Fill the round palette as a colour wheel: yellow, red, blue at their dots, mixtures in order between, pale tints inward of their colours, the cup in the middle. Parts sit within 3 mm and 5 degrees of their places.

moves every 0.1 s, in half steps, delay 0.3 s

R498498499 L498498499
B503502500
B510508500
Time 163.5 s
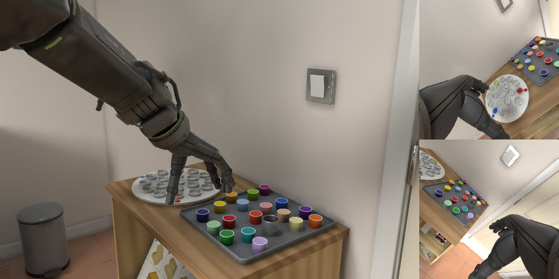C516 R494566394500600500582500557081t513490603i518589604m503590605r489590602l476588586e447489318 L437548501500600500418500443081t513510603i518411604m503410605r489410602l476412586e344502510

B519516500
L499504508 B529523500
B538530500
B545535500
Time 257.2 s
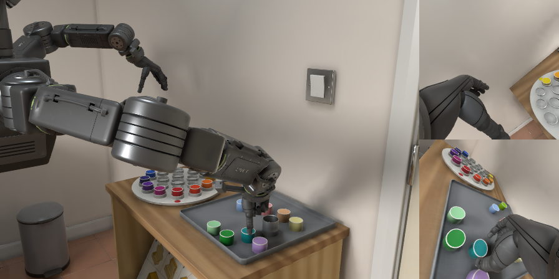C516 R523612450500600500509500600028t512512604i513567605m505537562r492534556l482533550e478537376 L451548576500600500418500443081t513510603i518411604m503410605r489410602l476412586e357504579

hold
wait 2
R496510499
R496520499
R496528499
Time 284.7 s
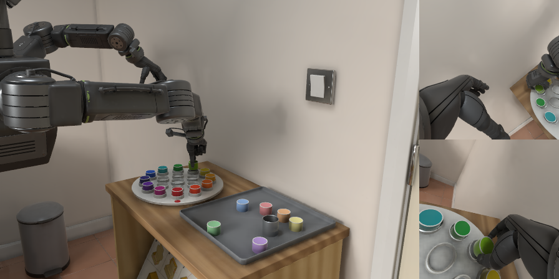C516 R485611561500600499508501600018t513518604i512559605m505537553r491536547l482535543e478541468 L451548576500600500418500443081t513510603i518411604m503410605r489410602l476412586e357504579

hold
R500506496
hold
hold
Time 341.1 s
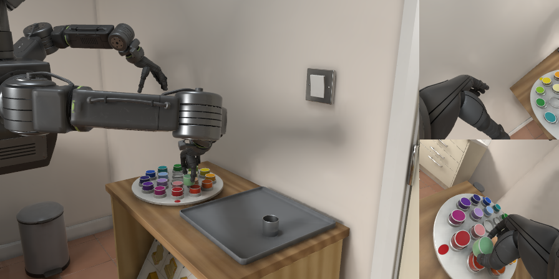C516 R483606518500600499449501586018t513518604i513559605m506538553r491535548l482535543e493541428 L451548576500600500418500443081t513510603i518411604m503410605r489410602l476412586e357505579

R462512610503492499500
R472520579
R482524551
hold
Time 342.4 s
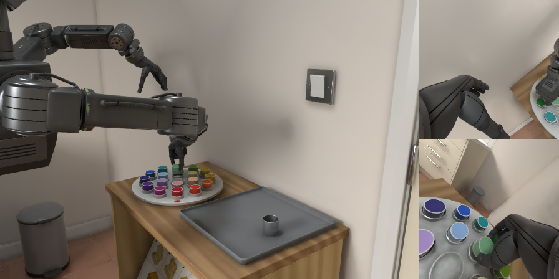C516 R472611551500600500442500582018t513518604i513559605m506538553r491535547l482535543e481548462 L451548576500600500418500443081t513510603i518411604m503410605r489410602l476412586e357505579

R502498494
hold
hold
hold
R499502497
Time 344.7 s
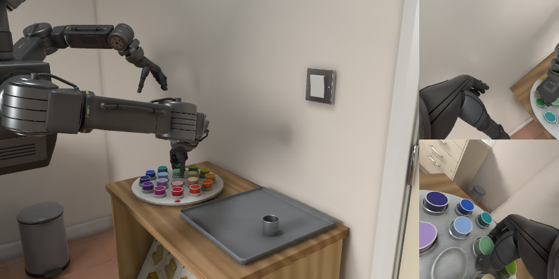C516 R473615551500600500442500582021t513516605i513561605m506538553r492535547l482535543e480552463 L450548576500600500418500443081t513510603i518411604m503410605r489410602l476412586e357505579

R547456426500508500500t500495500m500498506r500499505
R566464400500512500500m500499506l501499504
R578476381500516500500m499500505r500500503l500500503e548478381
R584486372499518502500r500500502e540482374
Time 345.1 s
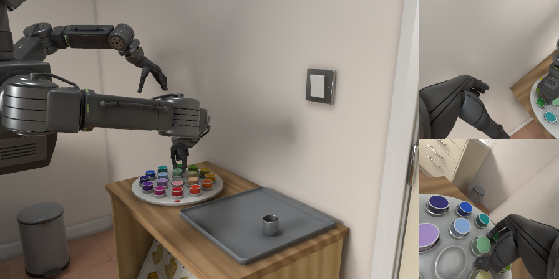C516 R474611549500600500443500582028t513511605i512567606m506537554r492534548l482535544e482548459 L450548576500600500418500443081t513510603i518411604m503410605r489410602l476412586e357505579

R585494368499522502500r500500502l500500501e531486375
R586498367499522502500l500500501e522488375
R588498367500524500500r500500502
R588498367500524500500
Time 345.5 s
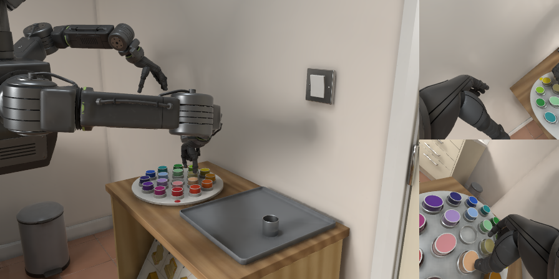C516 R485606533501600500449500586032t512509605i512570605m505536561r492534553l482534548e490544443 L451548576500600500418500443081t513510603i518411604m503410605r489410602l476412586e357505579

R585498368500524500500l501499501
R585500368497524501500m500500501e492496396
R585500368497524501500e488494402
R587500369498524499500e486494412
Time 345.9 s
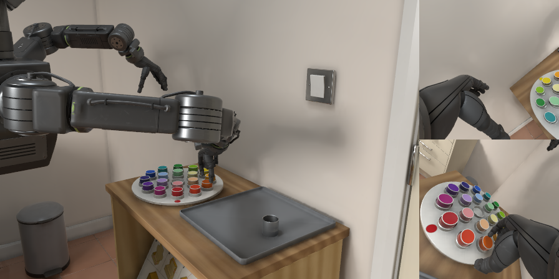C516 R499606513500600500460500592032t512509605i512570605m505536562r492534555l481534549e493542423 L451548576500600500418500443081t513510603i518411604m503410605r489410602l476412586e357505579

R587498369500524500500e481498415
R587498369500524500500e481500425
R585498368500522500500
R584500372500520500500
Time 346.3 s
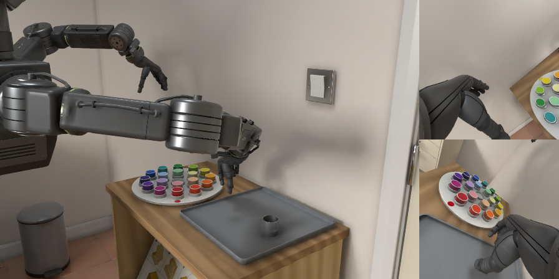C516 R512606493500600500472500596032t512509605i512570605m505536563r492534555l482533550e492541407 L451548576500600500418500443081t513510603i518411604m503410605r489410602l476412586e357505579

R576500382498518499500
R566502400498514499500
R551502421498510499500
R536504443
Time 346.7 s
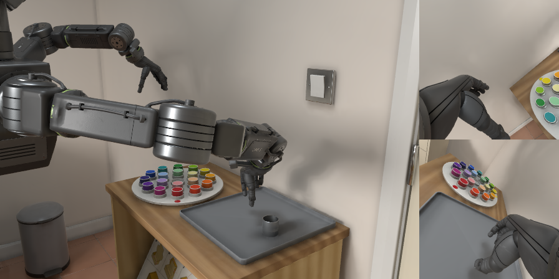C516 R526606473500600500484500599032t512509605i512570605m505536563r492534555l482533550e488542395 L451548576500600500418500443081t513510603i518411604m503410605r489410602l476412586e357505579

R521504465
hold
hold
hold
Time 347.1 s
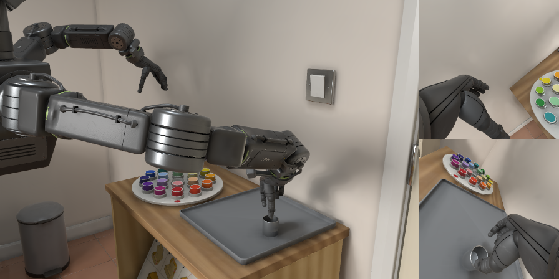C516 R535607460500600500490500600032t512509605i512570605m505536563r492534555l482533550e486543390 L451548576500600500418500443081t513510603i518411604m503410605r489410602l476412586e357505579

hold
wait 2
R497496503
hold
R495498502
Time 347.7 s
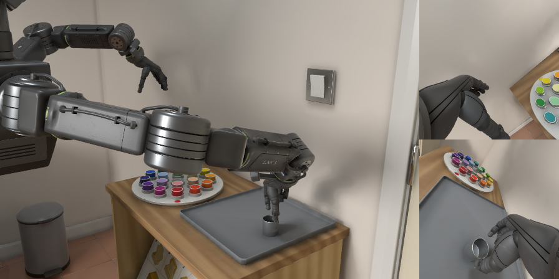C516 R537607457500600500491500600032t512509605i512570605m505536563r492534555l482533550e486543390 L451548576500600500418500443081t513510603i518411604m503410605r489410602l476412586e357505579

R495498502
hold
hold
hold
R498510499
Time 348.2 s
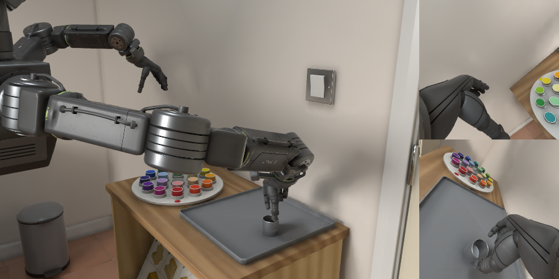C516 R537607458500600500491500600032t512509605i512570605m505536563r492534555l482533550e486543390 L451548576500600500418500443081t513510603i518411604m503410605r489410602l476412586e357505579

R499522497
R499530497e504508512
R501530498
R498522499
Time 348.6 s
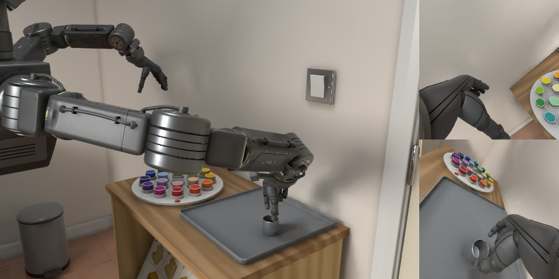C516 R536608458500600500491500600032t512509605i512570605m505536563r492534555l482533550e486543390 L451548576500600500418500443081t513510603i518411604m503410605r489410602l476412586e357505579

hold
hold
hold
R498498499
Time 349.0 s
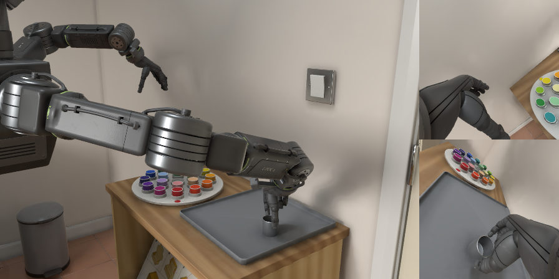C516 R537612458500600500491500600032t512509605i512570605m505536563r492534555l482533550e487544392 L451548576500600500418500443081t513510603i518411604m503410605r489410602l476412586e357505579

hold
Rt500503500i500498500
Rt500505500i500495500
R498500499t500505500
Rt500504500i500495500
Rt500504500i500494500
Rt500504500
Rt500501500i500498500
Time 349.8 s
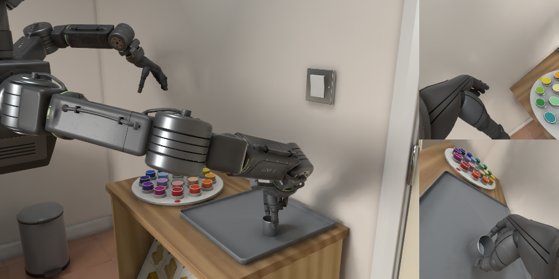C516 R537613458500600500491500600026t513513605i513566606m505536563r492534555l482533550e487544392 L451548576500600500418500443081t513510603i518411604m503410605r489410602l476412586e357505579

Rt501506499i501494499m500500499r500500499l500500499
R497494501t501511498i501489498m500500497r500500497l500500498
R497486501t501512498i501488498
R494474504t500513498i501487497m500500497l501500498
R487456512m500500497r500500498l501500498
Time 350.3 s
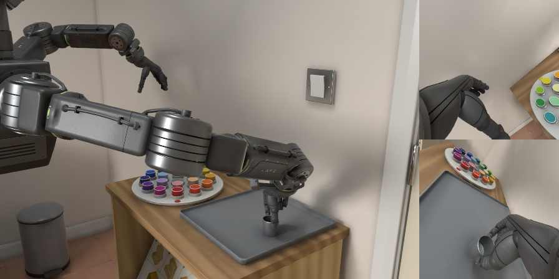C516 R537613458500600500491500600023t513514605i513563606m505536562r492534555l482533550e487545392 L451548576500600500418500443081t513510603i518411604m503410605r489410602l476412586e357505579

R477442525r500500498
R456440551500496500500t501513498m501500497r500500498l500500498
R437444576500492500500
R420462597500488500500m500500497r500500498l500500498e511480522
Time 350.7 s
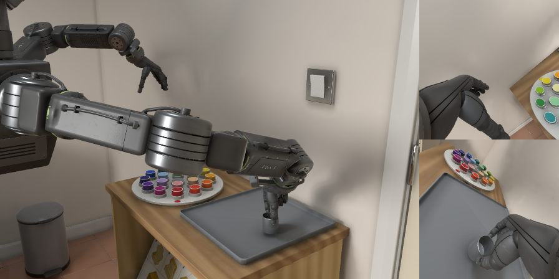C516 R536610458500600500491500600021t512515605i512562605m505536558r492533552l483533547e486543391 L451548576500600500418500443081t513510603i518411604m503410605r489410602l476412586e357505579

R411476609500486500500e518484540
R408488612502486501500e521486549
R405494613502484501500m500501499r500501498l500501499e522494558
R405496613502484501500
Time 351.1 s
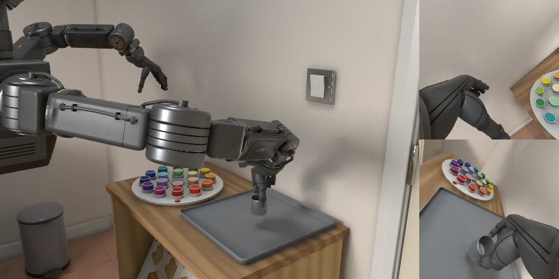C516 R529602468500600499488501599021t512515605i512562605m506536555r492533550l482533545e487540391 L451548576500600500418500443081t513510603i518411604m503410605r489410602l476412586e357505579

R405498613500484500500
R406498615500482500500
R404498614500482500500e518498589
R406498615502482501500m500501499r499501499l500501499e515496601
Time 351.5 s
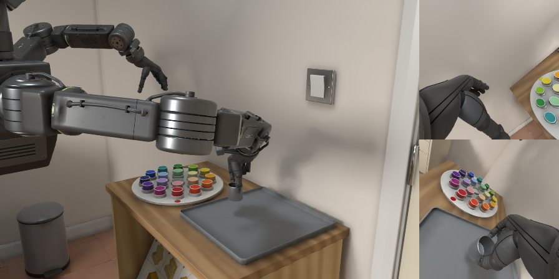C516 R515600485500600500480500598022t512515605i512562605m505537553r492534548l482534544e490538399 L451548576500600500418500443081t513510603i518411604m503410605r489410602l476412586e357505579

R405498613502484501500
R405498613502484501500
R405500613500484500500
R405502613500484500500e492506615
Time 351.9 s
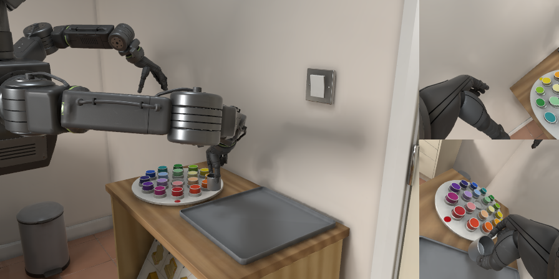C516 R501601503500600499471501596022t512515605i512562605m505538553r492534547l482534543e493538412 L451548576500600500418500443081t513510603i518411604m503410605r489410602l476412586e357505579

R408504612500486500500e486504615
R417514598502488501500e482508605
R430522582
R451528558
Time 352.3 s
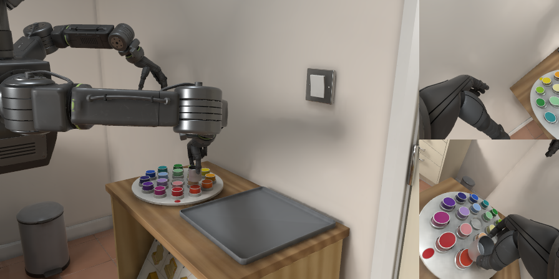C516 R487601520500600499463501593022t512515605i512562605m505538552r491535547l482535543e493538428 L451548576500600500418500443081t513510603i518411604m503410605r489410602l476412586e357505579

R469530535503498499500
R482522517
hold
hold
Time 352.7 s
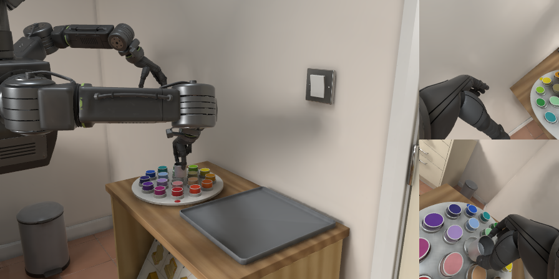C516 R475604535499600499458501591022t512515605i512562605m505538552r491535547l482535543e490540443 L451548576500600500418500443081t513510603i518411604m503410605r489410602l476412586e357505579

R499500497
hold
hold
hold
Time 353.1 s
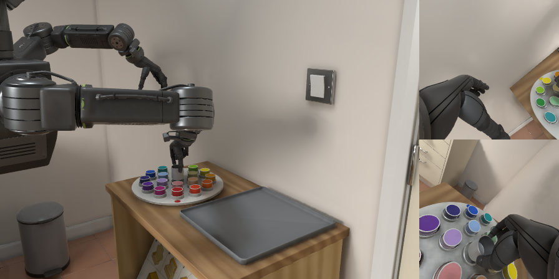C516 R473607537500600500458500591022t512515605i512562605m505538552r491535547l482535543e489541446 L451548576500600500418500443081t513510603i518411604m503410605r489410602l476412586e357505579

hold
R500500494
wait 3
R501498498
hold
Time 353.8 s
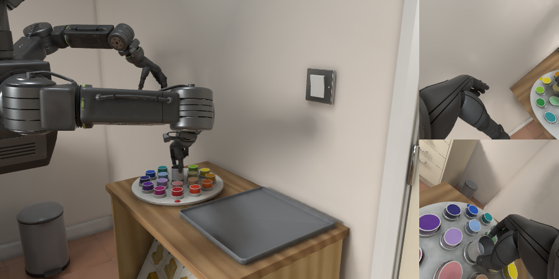C516 R473607537500600500458500591022t512515605i512562605m505538552r491535547l482535543e489541446 L451548576500600500418500443081t513510603i518411604m503410605r489410602l476412586e357505579

hold
R498502499
R498506499
R498514499
R498520499
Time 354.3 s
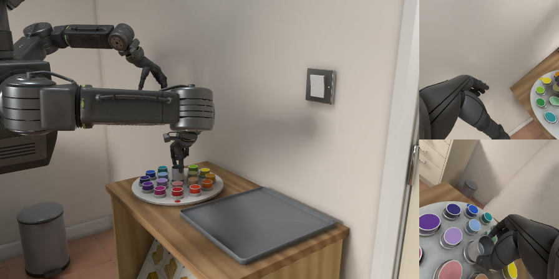C516 R474607537500600500458500591022t512515605i512562605m505538552r491535547l482535543e489542445 L451548576500600500418500443081t513510603i518411604m503410605r489410602l476412586e357505579

R496520499
R496518499
hold
R499506497
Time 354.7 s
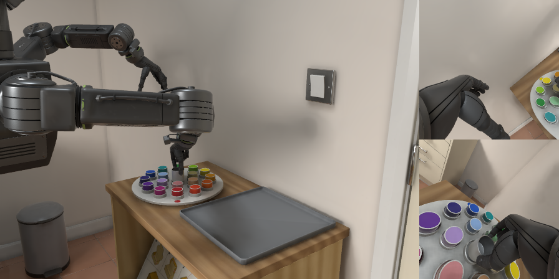C516 R474609537500600500458500591022t512515605i512562605m505538552r491535547l482535543e489543446 L451548576500600500418500443081t513510603i518411604m503410605r489410602l476412586e357505579

hold
hold
hold
Rt501507499i501494499r500501500
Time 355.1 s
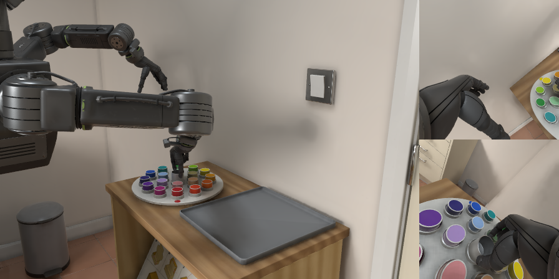C516 R473611537500600500458500591023t512515605i512561605m505538552r491535547l482535543e489544446 L451548576500600500418500443081t513510603i518411604m503410605r489410602l476412586e357505579

Rt499500500i500499500r500500499
Rt500499500i500501500r500499500
Rt500498500i500501500r500499500
R499488497t500498500i500502500
R499476497t500497500i500503500r500501500
R500454496t500493500i500508500m500499504r500500503l500499503
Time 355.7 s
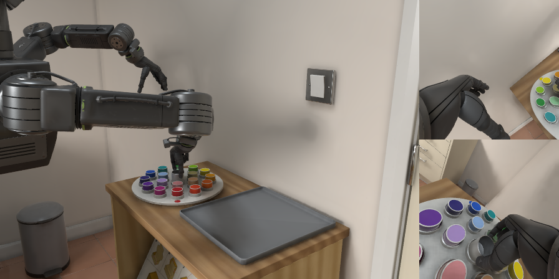C516 R473611537500600500458500591025t512513605i512563605m505538552r491534547l482535543e489544446 L451548576500600500418500443081t513510603i518411604m503410605r489410602l476412586e357505579

R502436490t500491500i500511500m500499505e507462492
R507418483500508500500i500509500m500500505r500499506l500498505
R510406474500518500500m500500505l500500503
R515408463500530500500m500500504r500500502l500500502
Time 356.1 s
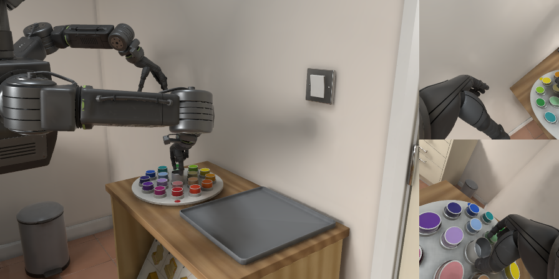C516 R473607537500600500458500591033t512508605i512569605m505538555r492534548l482534544e489543446 L451548576500600500418500443081t513510603i518411604m503410605r489410602l476412586e357505579

R518416455500538500500m500499504r500500502l501500501
R521426448500544500500l501500501
R524436441500546500500r500500502l500500501
R528446431500546500500l500500501e502442432
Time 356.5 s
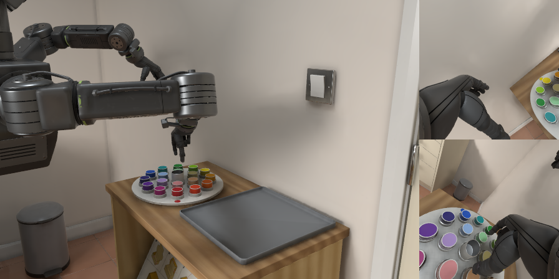C516 R475594533500600500466500594041t512503605i512576605m505537561r492534553l481534548e491534441 L451548576500600500418500443081t513510603i518411604m503410605r489410602l476412586e357505579

R533454425499546502500r500500501e500450420
R536462415499546502500
R539470410499546502500
R539478410500542500500l500500501
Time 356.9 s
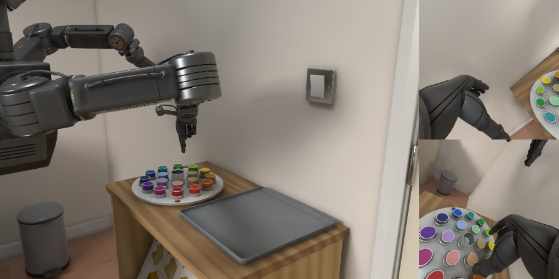C516 R479584524501600500490500599041t512502605i512576605m505537562r492534555l482533549e492524431 L451548576500600500418500443081t513510603i518411604m503410605r489410602l476412586e357505579

R536484417500538500500
R529490434500530500500
R520496450498522499500
R513498468498512499500
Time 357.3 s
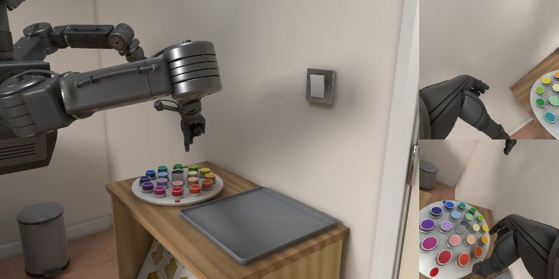C516 R485580511500600500514500599041t512502605i512576605m505537562r492534555l482533550e492519417 L451548576500600500418500443081t513510603i518411604m503410605r489410602l476412586e357505579

hold
hold
hold
hold
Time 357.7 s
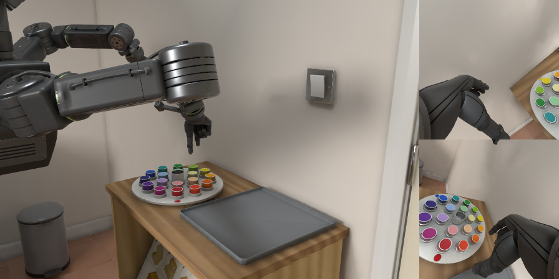C516 R489579504500600500525500597041t512502605i512576605m505537562r492534555l482533550e491519408 L451548576500600500418500443081t513510603i518411604m503410605r489410602l476412586e357505579

hold
hold
hold
hold
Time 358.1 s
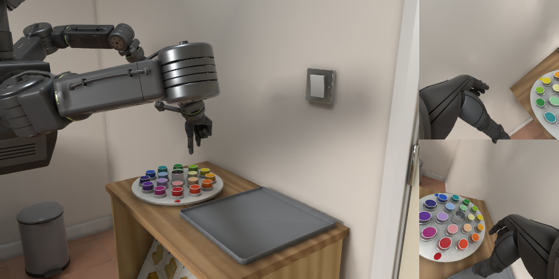C516 R489579503500600500525500597041t512502605i512576605m505537562r492534555l482533550e490519407 L451548576500600500418500443081t513510603i518411604m503410605r489410602l476412586e357505579

hold
hold
hold
hold
